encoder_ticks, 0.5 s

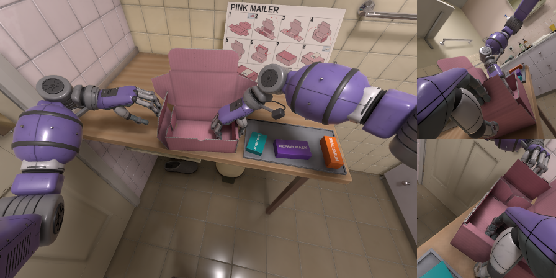R joints 103 26 -91 74 108 -57 -59, 531 -17 839, 1 -4 -100, -11 99 -4, 47, tips 15 16 124, 21 78 125, 4 78 125, -13 78 121. L joints 50 30 9 83 97 -92 -69, 508 226 917, 16 -56 -81, -23 78 -58, 39, tips 15 -20 124, 21 -74 125, 4 -75 125, -12 -75 121. Torso joints 413. Base. Head 7 53. Camera 165 9 1286, 60 7 -79, 12 -99 0
3215,2347,1009,2892,3282,1394,1380,47,15,16,124,21,78,125,4,78,125,-13,78,121,2616,2389,2146,2993,3157,1002,1260,39,15,-20,124,21,-74,125,4,-75,125,-12,-75,121,413,0,0,2048,2127,2646

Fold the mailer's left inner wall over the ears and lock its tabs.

3211,2341,997,2885,3269,1395,1382,47,15,17,124,22,80,126,4,79,126,-13,78,121,2726,2351,1994,2931,3083,954,1230,40,15,-20,124,22,-75,125,4,-74,125,-12,-75,121,413,0,0,2048,2128,2646
